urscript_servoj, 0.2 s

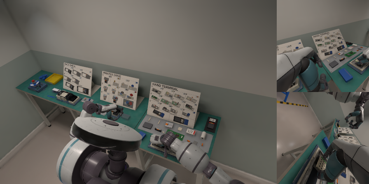R joints 66 40 -69 124 40 -56 -22, 561 41 43, 47 0 -88, -1 100 0, 27, tips 21 26 153, 22 90 155, 9 56 78. L joints 22 36 25 125 71 -86 4, 551 370 189, 4 -40 -92, -96 25 -15, 14, tips 24 -34 133, 26 -82 135, 9 -54 93. Torso joints 474. Base. Camera -170 -356 1259, 63 44 -64, 47 -87 -13
servoj([1.1490, 0.6914, -1.2014, 2.1728, 0.6918, -0.9801, -0.3815]) # right
rq_move(198) # right
set_thumb([0.021, 0.026, 0.153]) # right
set_index([0.022, 0.090, 0.155]) # right
set_middle([0.009, 0.056, 0.078]) # right
servoj([0.3825, 0.6339, 0.4388, 2.1788, 1.2364, -1.4943, 0.0752]) # left
rq_move(225) # left
set_thumb([0.024, -0.034, 0.133]) # left
set_index([0.026, -0.082, 0.135]) # left
set_middle([0.009, -0.054, 0.093]) # left
set_torso([0.474])
set_base([0.000, 0.000, 0.0000])

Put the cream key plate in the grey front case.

servoj([1.1395, 0.6873, -1.2020, 2.1698, 0.6668, -0.9780, -0.3732]) # right
rq_move(230) # right
set_thumb([0.022, 0.032, 0.152]) # right
set_index([0.023, 0.082, 0.154]) # right
set_thumb([0.025, -0.035, 0.133]) # left
set_index([0.026, -0.083, 0.135]) # left
set_middle([0.009, -0.054, 0.092]) # left
set_base([0.000, 0.000, 0.0002])
